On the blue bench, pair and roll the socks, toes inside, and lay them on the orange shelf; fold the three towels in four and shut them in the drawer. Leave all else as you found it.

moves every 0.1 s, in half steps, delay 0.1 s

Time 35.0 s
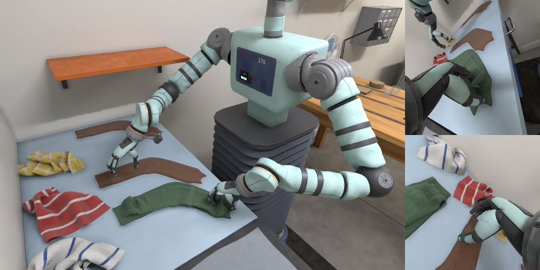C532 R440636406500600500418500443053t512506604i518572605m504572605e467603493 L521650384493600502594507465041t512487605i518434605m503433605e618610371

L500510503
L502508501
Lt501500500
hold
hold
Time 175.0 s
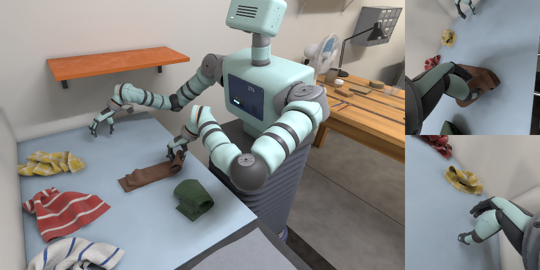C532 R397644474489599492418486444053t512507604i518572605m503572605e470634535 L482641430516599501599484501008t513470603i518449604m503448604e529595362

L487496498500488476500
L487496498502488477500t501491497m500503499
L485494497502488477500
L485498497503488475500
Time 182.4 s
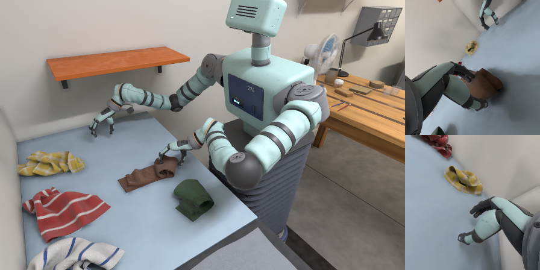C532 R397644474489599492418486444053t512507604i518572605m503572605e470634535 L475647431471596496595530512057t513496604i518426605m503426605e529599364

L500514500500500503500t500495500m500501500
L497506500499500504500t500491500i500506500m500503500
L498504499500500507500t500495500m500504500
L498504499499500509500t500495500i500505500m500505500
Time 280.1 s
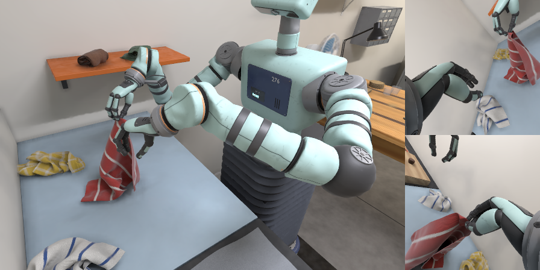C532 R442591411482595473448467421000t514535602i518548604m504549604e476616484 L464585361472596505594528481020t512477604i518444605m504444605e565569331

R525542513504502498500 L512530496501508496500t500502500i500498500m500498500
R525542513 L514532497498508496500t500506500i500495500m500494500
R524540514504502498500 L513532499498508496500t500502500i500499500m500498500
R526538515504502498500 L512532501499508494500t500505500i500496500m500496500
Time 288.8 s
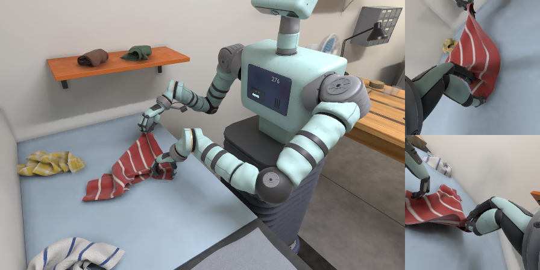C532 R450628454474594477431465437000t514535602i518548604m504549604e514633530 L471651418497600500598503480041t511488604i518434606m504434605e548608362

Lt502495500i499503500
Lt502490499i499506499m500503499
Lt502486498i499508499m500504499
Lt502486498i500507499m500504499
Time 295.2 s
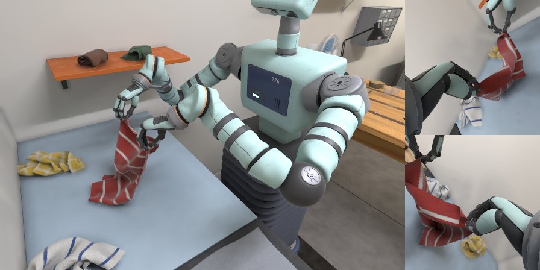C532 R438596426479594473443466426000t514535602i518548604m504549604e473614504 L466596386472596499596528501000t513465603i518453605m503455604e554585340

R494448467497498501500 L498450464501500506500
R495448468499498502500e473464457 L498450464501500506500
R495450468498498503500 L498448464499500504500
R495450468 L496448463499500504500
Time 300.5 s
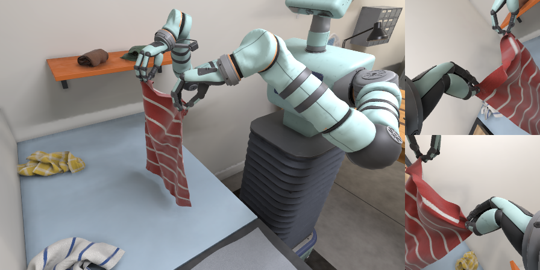C532 R462561418477592469447462425000t514535602i518548604m504549604e489588493 L492561375462593499593538501000t513465603i518453605m503455604e586568349

hold
hold
R511496505500500500500
hold
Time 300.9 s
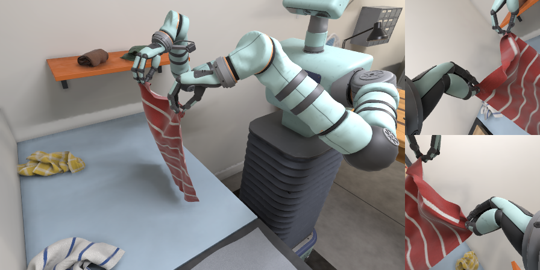C532 R461562417478593469446462424000t514535602i518548604m504549604e489588493 L490562375463593499593537501000t513465603i518453605m503455604e586568348

hold
hold
hold
hold
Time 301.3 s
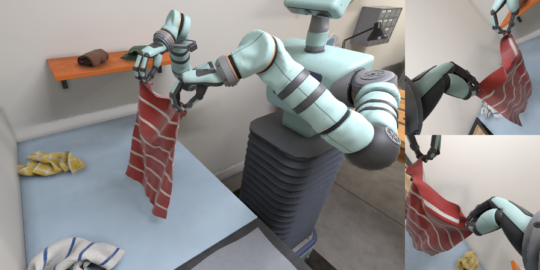C532 R461562417478593470446463424000t514535602i518548604m504549604e489588493 L490562375463593499593537501000t513465603i518453605m503455604e586568348

hold
hold
hold
hold
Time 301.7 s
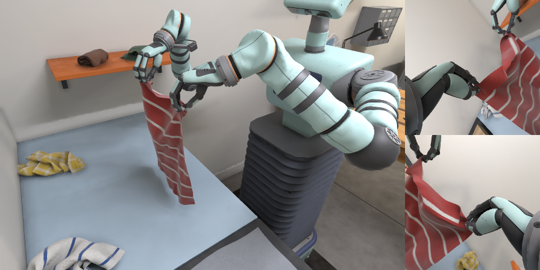C532 R461562417478593470446462424000t514535602i518548604m504549604e489588493 L490561375463593499593537501000t513465603i518453605m503455604e586568348

hold
hold
hold
hold
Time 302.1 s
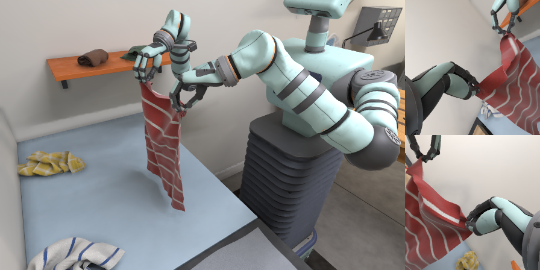C532 R461562417478593470446463424000t514535602i518548604m504549604e489588493 L490562375463593499593537501000t513465603i518453605m503455604e586568348

R512502511496498502500 L513502509499502504500
R524502519492494504500 L525502517500502510500
R529500522491494506500 L531500521500502510500
R530500523491494506500 L531500521500504510500
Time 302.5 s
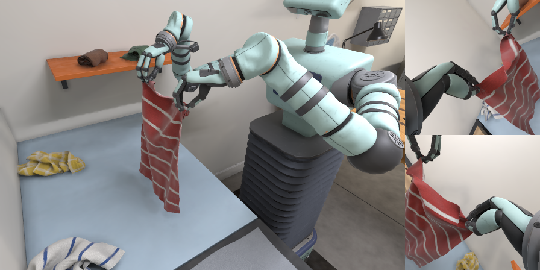C532 R464562420477591465449458425000t514535602i518548604m504549604e489592497 L493562377458591500591542500000t513465603i518453605m503455604e589570346

R529502522492494504500 L530502520502504511500
R526502523492494504500 L528502519500502510500
R526502523491494506500 L528502519500504510500
R527502521491494506500 L527502521500504510500
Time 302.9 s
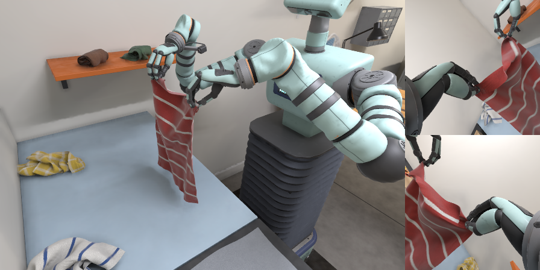C532 R470561424475587458455451426000t514535602i518548604m504549604e491597502 L499561382451587501587549498000t513465603i518453605m503455604e594574345

R527502521492494504500e511524512 L528502519500502510500
R526502523492494504500 L528502519500504510500
R527502521491494506500 L528502519500504510500
R525502520492494504500 L526504518500502510500
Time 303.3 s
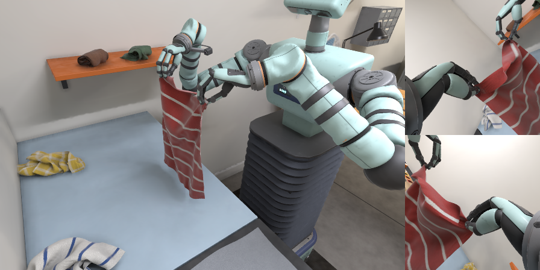C532 R476561429473583451460444427000t514535602i518548604m504549604e493602506 L505562386444583503583556496000t513465603i518453605m503455604e599578343

R515504513496496502500 L518506512501502506500
R507510505 L507508505
R502510501 L502510501
R498512499 L498512499
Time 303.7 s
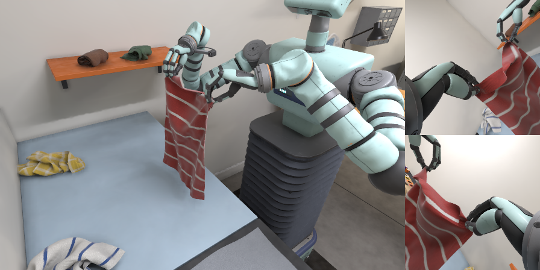C532 R478563431473581448463442428000t514535602i518548604m504549604e495604508 L508563388441581504581559495000t513465603i518453605m503455604e600580343

R490516493 L490516493
R482520488 L482522488500498500500
R477524484500502500500 L476524486
R475524483e513520485 L475524483499498502500
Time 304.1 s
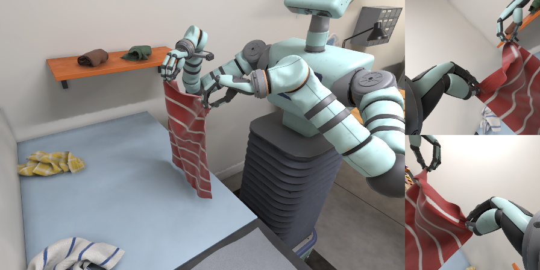C532 R475566429473581448462442428000t514535602i518548604m504549604e496607506 L505566386442581504581559496000t513465603i518453605m503455604e600583344

R474524485499502502500 L477522484499498502500
R476522486 L477522484500498500500
R479522485500502500500 L477522484500498500500
R477522484 L476524486
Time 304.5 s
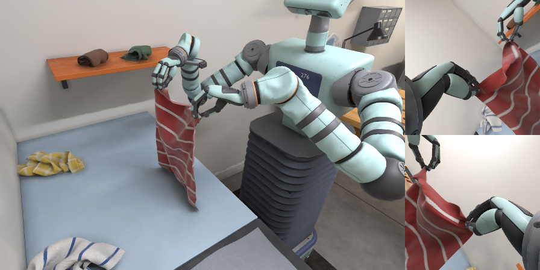C532 R469571425472581449462441428000t514535602i518548604m504549604e499611504 L499571382441581503581559497000t513465603i518453605m503455604e598586346

R474524485500502500500 L476524486500498500500
R474524485499504502500 L475524483
R474528482 L472528481499496502500
R470534480499504502500 L470534480
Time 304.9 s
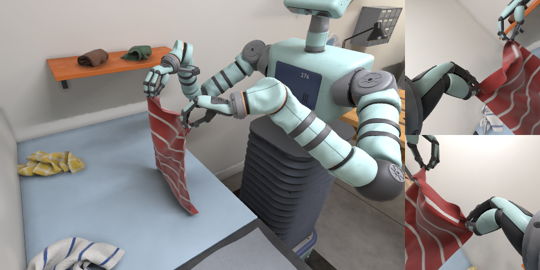C532 R463577421471581449461441429000t514535602i518548604m504549604e501613502 L493577378441581502581559498000t513465603i518453605m503455604e596589348

R468538480 L469536479499496502500
R467538477498502499500 L467536477
R467536477497504501500 L467536477501496503500
R468536480499504502500 L468538480
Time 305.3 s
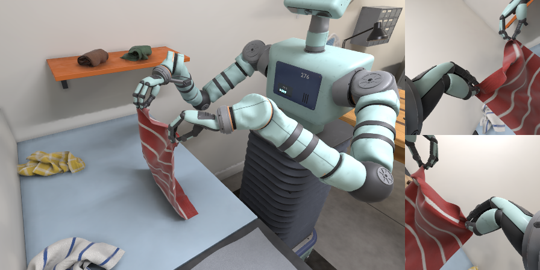C532 R455585416470581449459441431000t514535602i518548604m504549604e503615500 L485584372441581500581559500000t513465603i518453605m503455604e593593351

R468536480499504502500e507504483 L469538479
R469534479e506504480 L469536479499496502500
R469536479499502502500 L467536477
R466536479499504502500 L467536477500496500500
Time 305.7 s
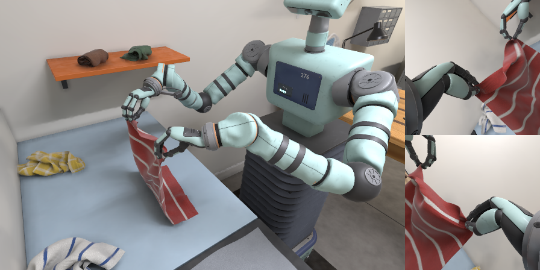C532 R447593411468580449458440432000t514535602i518548604m504549604e504615497 L477593367440580499580560502000t513465603i518453605m503455604e590595354

R467536477 L469536479499496502500
R469536479500504500500 L468536480
R469536479499504502500 L467534477501496503500
R468536480499504502500 L467534477
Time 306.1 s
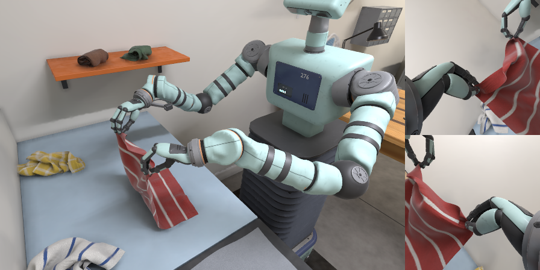C532 R439601405467580450456440433000t514535602i518548604m504549604e504614493 L469601362439579498579561503000t513465603i518453605m503455604e585596357

R468536480499504502500 L469536479500496500500
R467536477 L469536479499496502500
R467536477499504502500 L468538480
R470532480 L470532480499496502500
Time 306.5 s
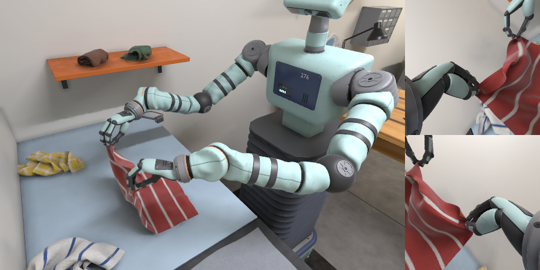C532 R431609400465579450455439435000t514535602i518548604m504549604e502611489 L461609357439579496579561505000t513465603i518453605m503455604e578594361

R484520489 L483520486
L497506498
L503500502500500500500
hold
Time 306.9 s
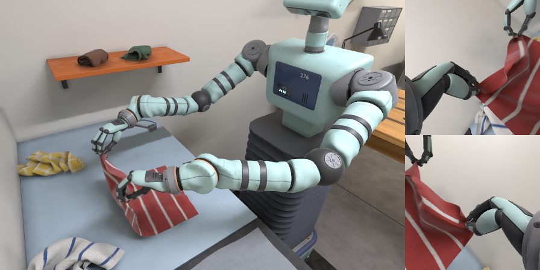C532 R428612398464579450455439435000t514535602i518548604m504549604e502609487 L458612355438579495578562506000t513465603i518453605m503455604e576592363

R502500501
L502500501
hold
hold
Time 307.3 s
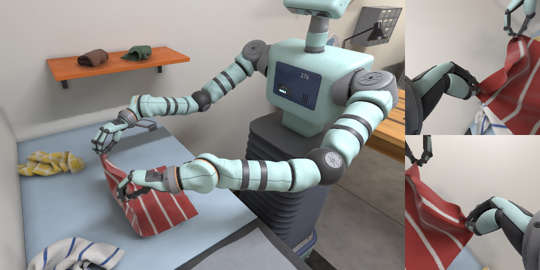C532 R428612398464579450455439435000t514535602i518548604m504549604e502609487 L458612354439579495579562506000t513465603i518453605m503455604e576592363

hold
hold
R516506509505502496500 L515506510502500494500
R529512518509502494500 L526512518501500488500
R533512523510502492500 L531512519501500488500
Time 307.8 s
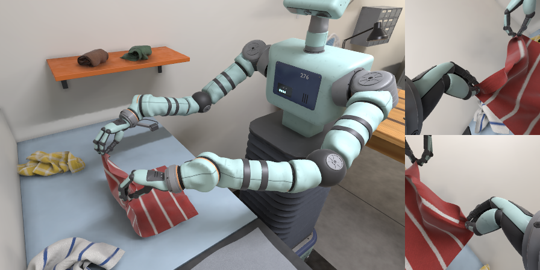C532 R431614400466581453453442434000t514535602i518548604m504549604e503612489 L460614356442581495581558506000t513465603i518453605m503455604e578594362

R534512521510502492500 L530512520502500487500
R532514520511502491500 L530514520500500486500
R532516520511502491500 L528514519500500486500
R532514520510502492500 L528514519502500487500
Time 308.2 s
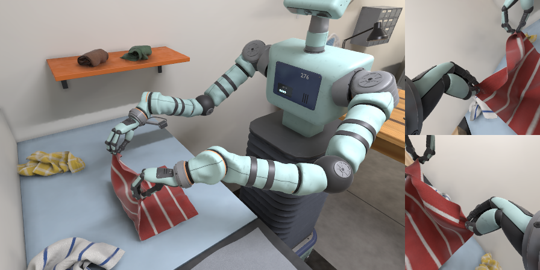C532 R438617405471587461448451430000t514535602i518548604m504549604e506616491 L467617360451587496587549507000t513465603i518453605m503455604e582597360

R532514520510502492500 L530514520502500487500
R531518519511502491500 L529518518500500486500
R528522519514502490500 L526522515501502484500
R526524518514502490500 L523524516501502484500
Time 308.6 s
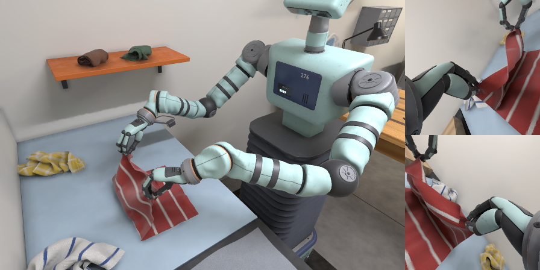C532 R445621409476592469444461427000t514535602i518548604m504549604e509619493 L473621364461592497592539507000t513465603i518453605m503455604e584598359

R528524516512502489500 L523524516501500484500
R529524518512502489500 L523524516501500484500
R529524518511502491500 L523524516501500484500
R528524516513502492500 L523524516501500484500
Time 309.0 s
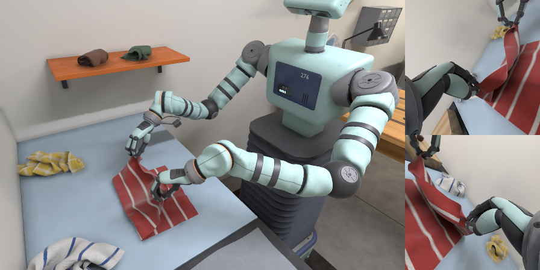C532 R451626413483596478440472425000t514535602i518548604m504549604e512622494 L478626367472596498596528507000t513465603i518453605m503455604e585599359

R526524515514502490500 L523524516501500484500
R523522516511502491500 L523522513502498487500
R520522514508500491500 L521522512501498488500
R519522511508500491500e512506493 L518522512501500488500
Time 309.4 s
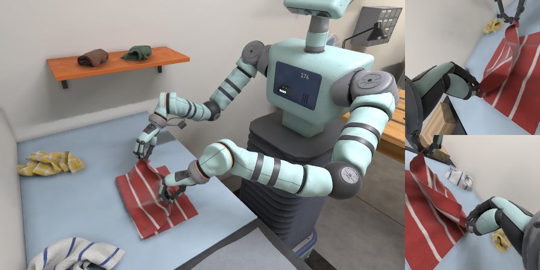C532 R456631417489598487438483424000t514535602i518548604m504549604e514624494 L483631370483598498598518508000t513465603i518453605m503455604e586599359

R519522511510500492500 L516522511501498488500
R518522512509500494500 L516522511502498489500
R518522512509502494500 L518522512502498489500
R518522512510502492500 L518522512501498488500
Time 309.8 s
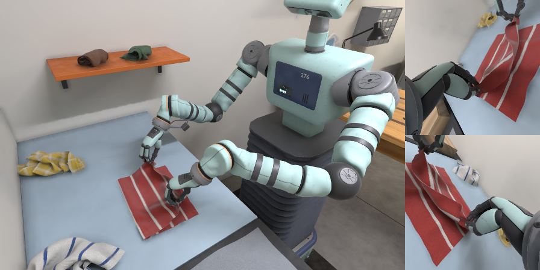C532 R460636419494600494436491423000t514535602i518548604m504549604e516625494 L487636373491600499599509510000t513465603i518453605m503455604e586600359

R516520511507500493500 L515520510501500488500i499507498
R511514505505500496500 L510512507
hold
R502500501
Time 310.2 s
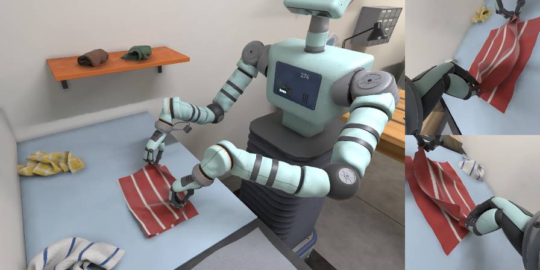C532 R462639421498600498436497423000t514535602i518548604m504549604e518626494 L489639374496600500599504510000t513465603i517454605m503455604e586601360

Li500507497m500502499
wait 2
R501510503 L503510499499498497500
R501518506501502498500 L506518499
R501520506 L504520501501496498500
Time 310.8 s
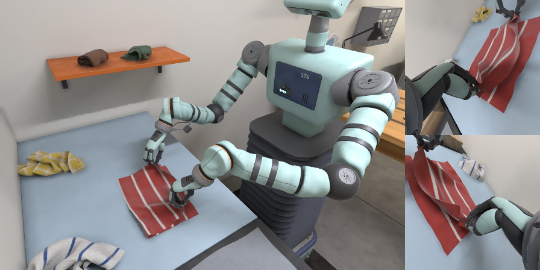C532 R462640421498600498436497423000t514535602i518548604m504549604e518627494 L490640374497600500599503511000t513465603i518454605m503455604e586601360

R504520505 L504520501
R503522507501502498500 L506522499499498497500
R501520506 L506522499499498497500
R501520506503502499500 L504520498501496498500
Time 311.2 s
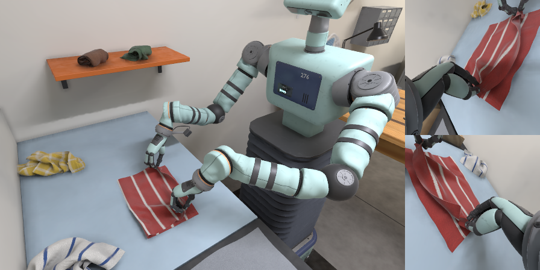C532 R463645422499600499435499424000t514535602i518548604m504549604e519628496 L490645374499600500599501513000t513465603i518454605m503455604e586603361

R501518506 L504518498
R502512504501500498500 L504512501
L503504502498500499500
hold
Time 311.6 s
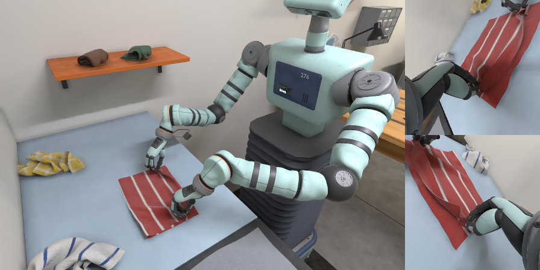C532 R463648423500600500434500425000t514535602i518548604m504549604e519628496 L491648373500600500599500515000t513465603i518454605m503455604e587604362

hold
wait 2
L500500500
hold
hold
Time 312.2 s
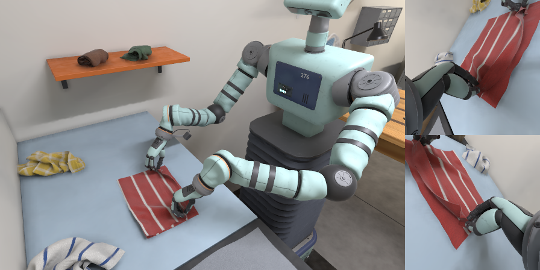C532 R463648423500600500434500425000t514535602i518548604m504549604e519628496 L491648373500600500599500515000t513465603i518454605m503455604e586604362

hold
R502500501 L503500502t501493498i499506498
R503500502 L506500502t500498499i499502499m500498500
R504500505t500501500i500499500m500500501 L506500502t500505501i500496500m500494501
R505500506t499494502i500503501m500503501 L506500502t500506501
Rt499488502i500508502m500507501 L509500501t500512501i500491500m500492501
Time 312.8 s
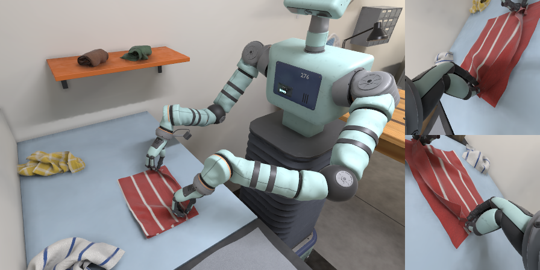C532 R463648424500600500434500425001t514535602i518548604m504549605e520628497 L491647374500600500599500515002t513467604i518452605m503452604e587604361

R505500503t499491502i500506501m500504500 L509500501t500506501i500496501m500497501
R505500503t500489501i500509501m500508500 L506500502t500508500i500493500m500493500
R504500505t500497500i500502500m500502500 L506500502t500502500i500498500m500497500
R504500505t500493500i500506500m500507500 L507500500t500507500i500493500m500493500
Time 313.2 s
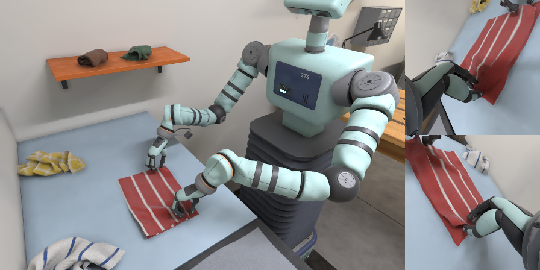C532 R464647424500600500434500425020t513523604i518556605m503556605e520629497 L493647374500600500599500515018t513476604i518445605m503445605e588604361

R505498503t500498500i500501500m500501500 L507500500t500502500i500498500m500498500
R505488503t500493500i500507500m500507500 L508490503t500507500i500493500m500493500
R505480506t500498500i500502500m500502500 L508480503t500502500i500498500m500498500
R505478506t500493500i500507500m500507500 L506476502t500507500i500493500m500493500
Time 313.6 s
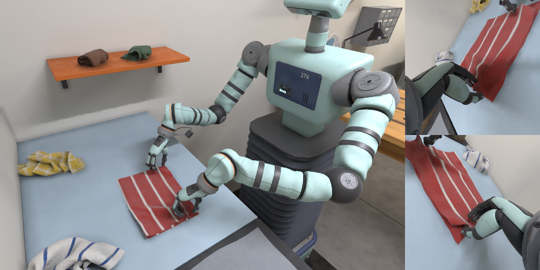C532 R464645425500600500434500425030t513518604i518561605m503561605e520629497 L494645374500600500599500515029t512481604i518440605m503440605e589604359

R505476506t500498500i500502500m500501500 L506476502t500502500i500498500m500498500
R505476506t500493500i500507500m500506500 L508476503t500507500i500494500m500494500
R503476507500498500500t500498500i500502500m500501500 L509476501500502500500t500502500i500499500m500499500
R495474514499488502500t500493500i500506500m500506500 L514474497501512503500t500506500i500495500m500495500
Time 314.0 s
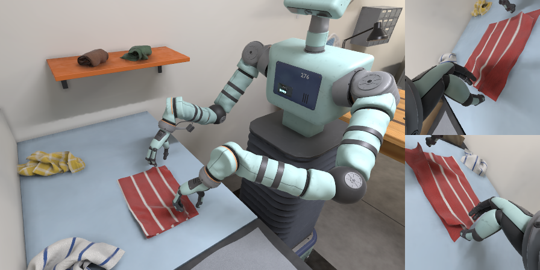C532 R465640426500600500434500424040t513513604i518566605m503566605e520628497 L495640374500600500599500514039t512486604i518435605m503435605e590602357

R490470522498476503500t500498500i500501500m500502500 L522472493501522503500t500502500i500498500m500498500
R486470527497468501500t500495500i500505500m500505500 L525470493501528503500t500505500i500495500m501495500
R484470528497468501500t500498500i500502500m500502500 L525470493501530503500t501502500i500498500m501498500
R482470526497468501500t500496500i500504500m500504500 L526470491501528503500t501505500i500495500m500495500
